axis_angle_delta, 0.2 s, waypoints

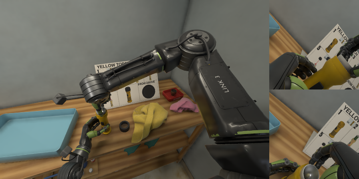R 463 -10 179, 1 0 -100, 100 -7 1, 37, tips 15 20 125, 24 72 126, 6 72 125, -10 43 56, -22 42 51. L 460 -7 93, 36 -93 0, -93 -36 0, 54, tips 15 -12 124, 21 -81 125, 4 -82 126, -12 -82 122, -27 -84 109. Base. Head -22 38. Camera 101 -32 553, 73 -30 -62, -37 -93 0

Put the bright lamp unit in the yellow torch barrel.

right position: 0.0 0.0 0.0; gripper: 4.3; thumb: 0.0 -0.4 0.0; index: 0.0 0.5 0.0; middle: 0.0 0.5 0.0; ring: 0.0 0.0 0.0; little: 0.0 0.0 0.0
left position: 0.0 0.0 0.0; gripper: 5.4; thumb: 0.0 0.0 0.0; index: 0.0 0.0 0.0; middle: 0.0 0.0 0.0; ring: 0.0 0.0 0.0; little: 0.0 0.0 0.0
base: 0.0 0.0 0.0
